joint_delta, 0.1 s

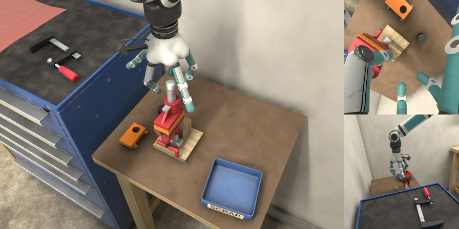R joints -3 38 82 0 59 0, 678 37 989, 0 0 -100, 100 5 0, 59, tips 0 -37 146, 111 -36 131, 22 31 147, -22 31 146, -109 -36 132. Torso joints 693. Base. Camera 338 -395 1504, 40 51 -76, 74 -67 -5

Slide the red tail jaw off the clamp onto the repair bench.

R526463550498488687501t500500500i502499498m500500500r500500500l496499496 B500500500
